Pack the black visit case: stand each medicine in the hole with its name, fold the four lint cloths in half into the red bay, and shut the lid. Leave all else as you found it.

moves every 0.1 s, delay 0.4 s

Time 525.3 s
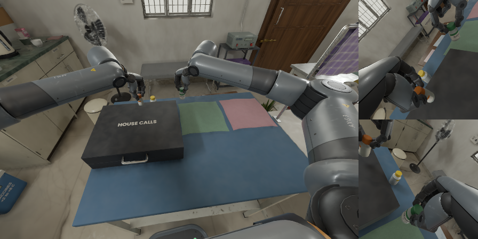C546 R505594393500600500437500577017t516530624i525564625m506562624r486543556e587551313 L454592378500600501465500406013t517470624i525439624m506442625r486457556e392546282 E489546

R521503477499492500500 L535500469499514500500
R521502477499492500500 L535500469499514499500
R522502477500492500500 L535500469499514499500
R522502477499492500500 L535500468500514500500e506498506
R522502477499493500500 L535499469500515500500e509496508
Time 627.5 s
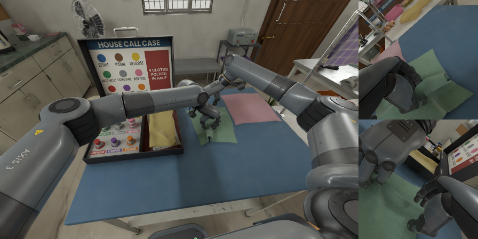C546 R538614386499600500400499493039t517519624i526575624m506575624r487540567e592560309 L534618354500600500400499492021t517471623i525435624m506434624r487459566e440555302 E489546

R509492494i499490500m500490500 L499490500e498492500
R515494489500499501500t500506500m500495500 L498487501e497494500
R520498485t500505500i500496500m500495500 L496486503e497493500
R522499483t500504500i500498500m500497500 L491490507500499499500
R522500483t500501499i500500501m500499499 L487496510500498499500
R521500483t500508498i500495499m500496498r500500498 L486500511500498499500
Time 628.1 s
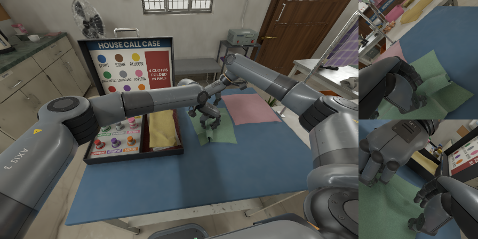C546 R540613385499600500400499491031t517523624i526571624m506570625r487540567e594560308 L534617354500600500400500492020t517471623i525435624m506435624r487460567e439554302 E489546

R522500484t500501500i500500499m500499500r500501500 L486500511
R522500484499499500500t500506499i500498499m500497500r500500499 L486501511500498500500
R521501484t501510497i500497499m500495499r500500497e512490486 L487502510500498500500
R518507485t500498501i500501501m500501501r500500501 L490507507
R514512489r500500502 L494512504500499500500
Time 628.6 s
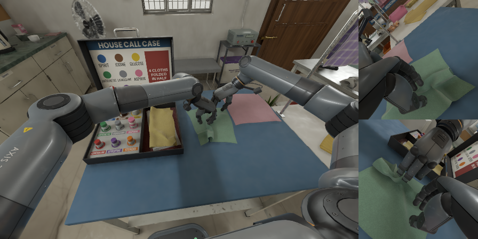C546 R552612376498600500400498491020t517529623i525565625m506565623r487540566e604557299 L529613359501600500400501490020t517471623i525435624m506435624r487460567e436553302 E489546

R508514494 L498512502
R503511499 L500509501
R500506500
hold
hold
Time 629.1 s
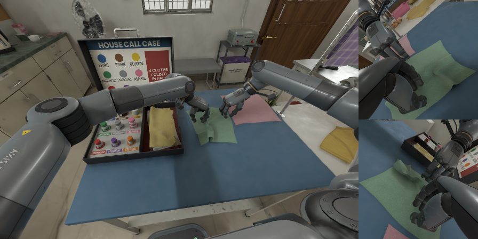C546 R562615368498600500401498490015t517532623i525564624m506563624r487540566e611553291 L523616363501600500401501488020t517471623i525435624m506435624r487460567e435555302 E489546

R497504496 L502504497
R495508493 L503508495
R497509495 L502509496
R499508498 L501507499
R500505499
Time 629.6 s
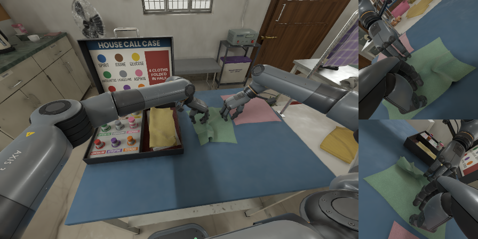C546 R563618368498600500401498490019t517529624i525565625m506564625r487540567e611554291 L523618364501600500401501487020t517471623i525435624m506435624r487460567e435556302 E489546

hold
L500503500
hold
hold
R501503501 L497503500
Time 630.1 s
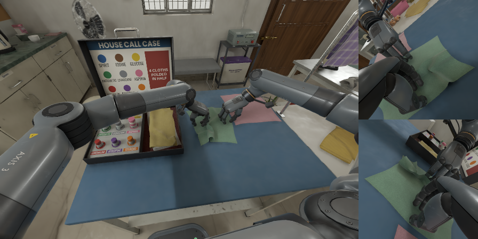C546 R561621366498600500401498490019t517529624i525565625m506564625r487540567e611555290 L524621363501600500401501487021t516472623i525435624m506435624r487460567e435558302 E489546

R502503501 L494503500t501500501
R504502502 L490502500t501501501e493498500
R505502502 L487503500i500502500e490496499
R505502502t500496500 L487503500t500504501e489499498
R505502502 L486502500t500506501i500503500
R505502503t499494501 L486503501t500506501
R506502503t499494501 L487503501t500507501
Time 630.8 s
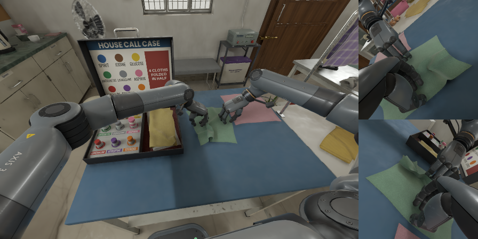C546 R562621366498600500401498490016t517532623i525565625m506564625r487540567e611555290 L522621362501600500401501487017t517468623i525433624m506435624r487460567e433558302 E489546

R505502502t499495501 L490503501t499506501i500503500
R503502502t500500501m500498499 L492503501t499507501
Rt500502500m500497499
R502502501t500502500 Lt499506501
hold
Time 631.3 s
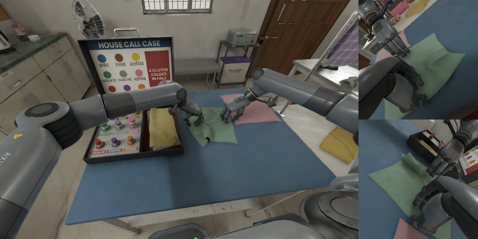C546 R564621367497600500401497490021t517528623i525565625m506566625r487540567e611556290 L515621362501600501401502487018t518469623i525435625m506435624r487460567e428557301 E489546

Rm500501500
R500501501 L498502501i500501499
R500495501 L498496501t498505501
R499488499 L499489500
R498483493 L501481496t499501500i500498501
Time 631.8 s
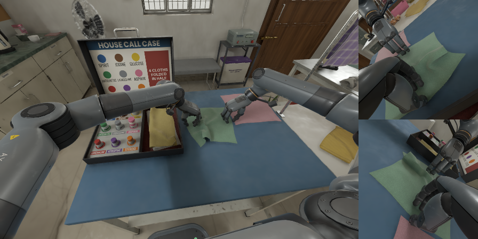C546 R565621367498600500401498490019t517529624i525565625m506564624r487540567e611556290 L514621362501600500401501487019t517471624i525436625m506435624r487460567e426557301 E489546

R497483486 L504479490t501497499
R496489479 L507486483t501496499i500499500e492488498
R494496475 L510496477e492490498
R493500473 L510500475e492492498
R493501473 L511500475e494493499
